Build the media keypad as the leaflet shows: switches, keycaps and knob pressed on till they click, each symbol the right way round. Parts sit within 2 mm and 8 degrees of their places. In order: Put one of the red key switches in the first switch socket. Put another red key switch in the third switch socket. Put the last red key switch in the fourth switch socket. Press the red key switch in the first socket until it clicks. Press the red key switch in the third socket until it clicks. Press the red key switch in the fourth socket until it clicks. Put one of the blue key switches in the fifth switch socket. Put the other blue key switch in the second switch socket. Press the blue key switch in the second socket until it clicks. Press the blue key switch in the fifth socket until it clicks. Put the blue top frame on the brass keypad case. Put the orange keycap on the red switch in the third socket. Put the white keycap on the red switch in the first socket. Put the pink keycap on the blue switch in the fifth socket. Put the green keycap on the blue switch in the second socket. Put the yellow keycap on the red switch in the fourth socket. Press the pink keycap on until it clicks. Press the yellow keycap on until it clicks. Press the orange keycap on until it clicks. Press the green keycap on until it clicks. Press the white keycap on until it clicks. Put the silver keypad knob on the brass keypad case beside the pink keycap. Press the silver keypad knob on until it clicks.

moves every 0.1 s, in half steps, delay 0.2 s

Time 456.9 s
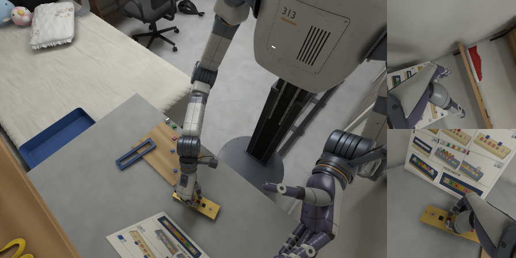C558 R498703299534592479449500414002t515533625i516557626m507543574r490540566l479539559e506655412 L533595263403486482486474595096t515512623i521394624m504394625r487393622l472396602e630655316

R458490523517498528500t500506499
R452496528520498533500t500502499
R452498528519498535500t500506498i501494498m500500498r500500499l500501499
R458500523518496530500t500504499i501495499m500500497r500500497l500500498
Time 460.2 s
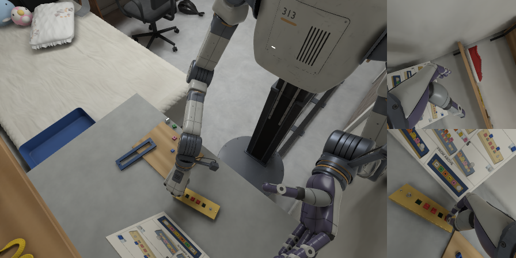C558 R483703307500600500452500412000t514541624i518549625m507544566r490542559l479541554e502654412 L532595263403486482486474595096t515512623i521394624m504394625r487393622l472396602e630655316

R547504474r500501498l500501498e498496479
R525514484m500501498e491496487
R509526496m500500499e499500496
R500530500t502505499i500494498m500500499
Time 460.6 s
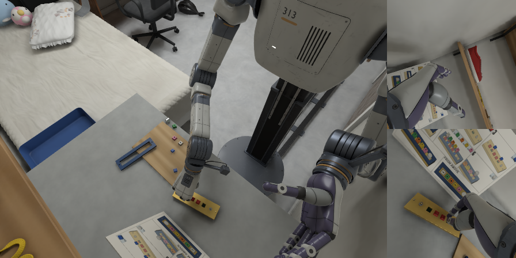C558 R492702302500600500452500412000t514541624i518551625m507545564r490543557l478541552e505654407 L533595263403486482486474595096t515512623i521394624m504394625r487393622l472396602e630655316

R500526500t502503499i500496499m500499502r500500501l501499501
R501524502t502507498i501492497r500499502l501499502
Rt502508498
hold
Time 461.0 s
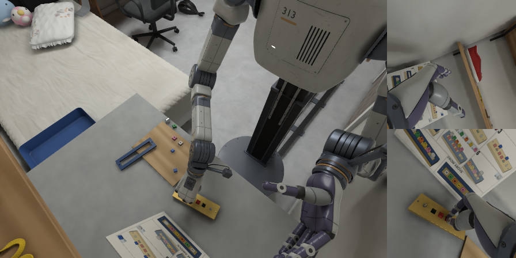C558 R494705301500600499452499412000t513540624i517549625m507545563r490543556l478542551e505654406 L533595264403486482486474596096t515512623i521394624m504394625r487393622l472396602e630655316

R498514506t503508498
R498498506
R501482504
R511478497
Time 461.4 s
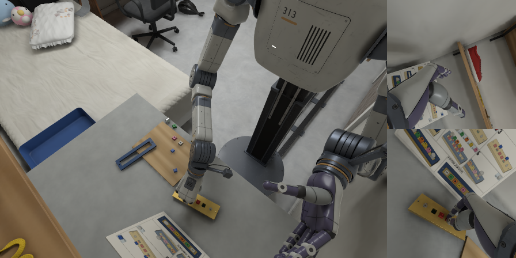C558 R494705301500600499452499412000t513540624i517549625m507544565r490542558l479541553e505654406 L533595264403486482486474596096t515512623i521394624m504394625r487393622l472396602e630655316

R522482488t503508498
R530494484t503509497i501493497m500500499r500501499l500500499
R525506486r500501498
R515520492i501492497m500501498l500501499
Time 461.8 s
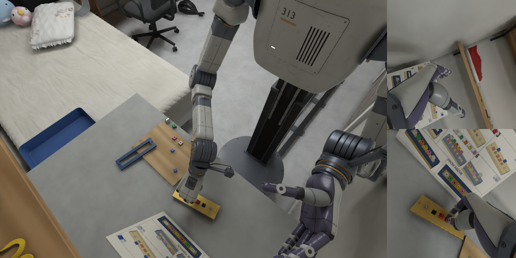C558 R496702301500600500452500412000t513541624i518549625m507544565r490542558l479541553e505655406 L532595263403486482486474595096t515512623i521394624m504394625r487393622l472396602e629655316

R505530497l500501499
R500530500
R499526502t503506498i500493498m500500501
Rt504508498i501492498m500499502r500500501l501499501
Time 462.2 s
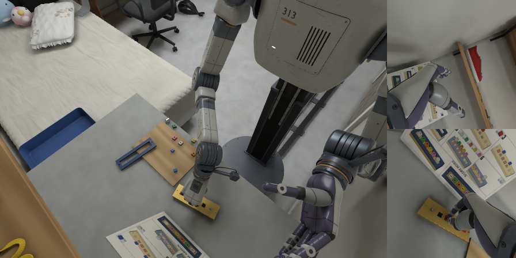C558 R499705299500600500452500412000t512541624i517550625m507545563r490543557l478542552e508655404 L533595263403486482486474595096t515512623i521394624m504394625r487393622l472396602e630655316

hold
R498514506
R498504506i501494498l500500501
R498484506
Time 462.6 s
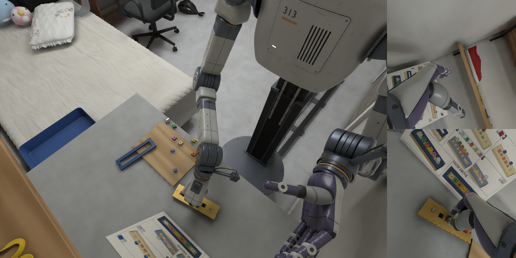C558 R499706298500600499452499412000t512539625i518548625m507544565r490543557l479541552e508655403 L533595264403486482486474596096t515512623i521394624m504394625r487393622l472396602e630655316

R499466504t504511497i501493497
R499458502t503503500i499503501m500500502r500499501l500499501
R500468500t503505499i499500500m500499505r500498504l501499503
Rt504512496i501492497m500500502r500499502l501499502
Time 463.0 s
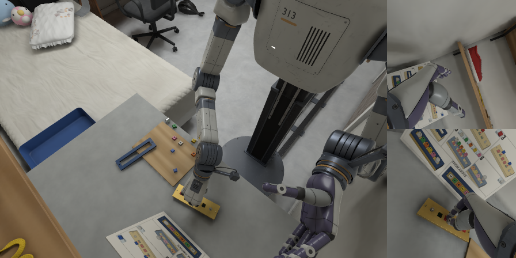C558 R499703299500600500452500413000t512540625i518548625m507544565r490543558l478541553e508655404 L533595263403486482486474595096t515512623i521394624m504394625r487393622l472396602e629656316

Rt503510497i501492497m500500499r499500500l500501500
Rr500501498l500501498
R500500500t503510497i501492497m500500498r500501498
Rt504507498i501495498m500501498r500501498l500500498
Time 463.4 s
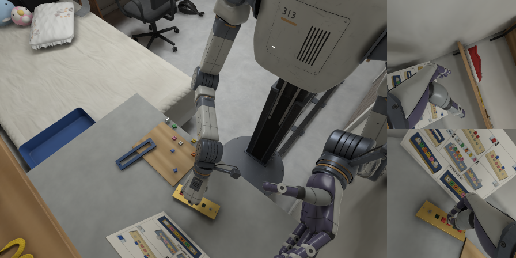C558 R499699299500600500452500412000t512541624i517550625m507544567r490541560l479540555e507655404 L533595263403486482486474595096t515512623i521394624m504394625r487393622l472396602e629655316

R499494502t504504498i501498499r500500499l500500499
R497484503498502499500t503496500i500506501m500499503r500500502l500500502
R490478514497508497500t502487500i498516501m500500506r500498506l501498506e483496514
R480478527496516493500t502484500i498518501m500500506r500499504l500499504e479496529
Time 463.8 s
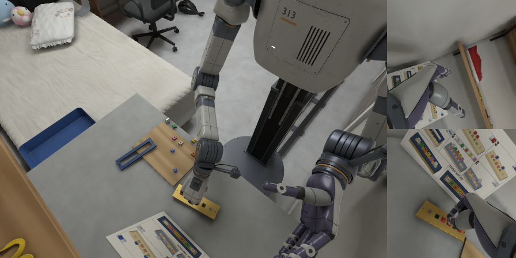C558 R499699299500600500452500412000t512541624i517551625m507545565r490542558l478541552e507655404 L533595263403486482486474595096t515512623i521394624m504394625r487393622l472396602e630655316

R468484545493524490500t500488500i498512500m499500506e483500545
R463490554490532485500m499500502r500500502l500500502
R459498561488536484500m500500502
R457500562488536484500r500500502
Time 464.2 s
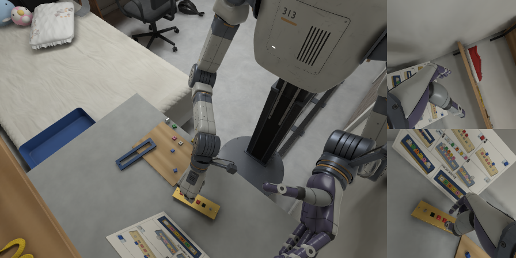C558 R496694303504600497444499417014t515527624i515568626m506544572r490541563l478540557e504654408 L533595263403486482486474595096t515512623i521394624m504394625r487393622l472396602e630655316

R457502562487536486500m500499501r500500502l501500501
R457502562485536487500t501501500
R459502563484536489500r500499501
R459502563484536489500
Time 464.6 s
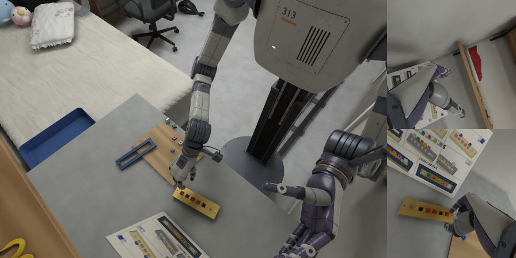C558 R488694314512598487427500432016t514525624i515569626m506544574r490541565l478539559e507656420 L533595263403486482486474596096t515512623i521394624m504394625r487393622l472396602e630655316

R459502561484536489500
R459504563484536491500e529496558
R462514558483532493500
R469528549485528496500
